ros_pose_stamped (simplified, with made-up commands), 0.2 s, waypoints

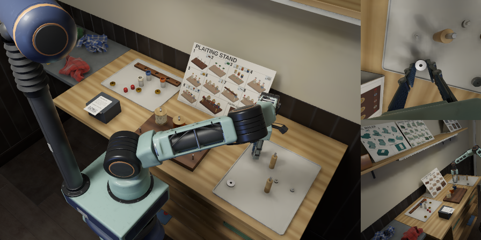R 551 -208 28, 0 1 -100, -86 -52 0, 33. Base. Camera -345 -496 1103, 56 43 -71, 60 -80 -1
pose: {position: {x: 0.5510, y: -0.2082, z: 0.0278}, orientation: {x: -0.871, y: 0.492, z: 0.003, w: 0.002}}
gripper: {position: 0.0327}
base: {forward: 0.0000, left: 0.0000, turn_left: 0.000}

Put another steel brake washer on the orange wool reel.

pose: {position: {x: 0.5508, y: -0.2073, z: 0.0438}, orientation: {x: -0.871, y: 0.492, z: 0.003, w: 0.002}}
gripper: {position: 0.0269}
base: {forward: -0.0002, left: 0.0001, turn_left: 0.000}
